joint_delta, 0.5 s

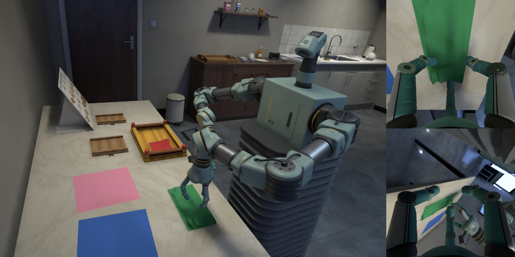R joints 41 64 -68 139 85 -45 -6, 315 -92 69, 11 79 -60, 9 60 80, 50, tips 0 -33 146, 28 17 146, -28 16 146. L joints 81 22 -90 100 115 -107 140, 480 62 55, 0 0 -100, -88 -48 0, 60, tips 0 38 147, 33 -19 146, -33 -19 146. Torso joints 339. Base. Camera 867 716 693, -42 -80 -43, -90 42 9

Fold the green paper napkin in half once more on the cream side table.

R500500500500500500500501t500500500i500500500m500500500 L461497499470459520466499t500500500i500500500m500500500 B500500500
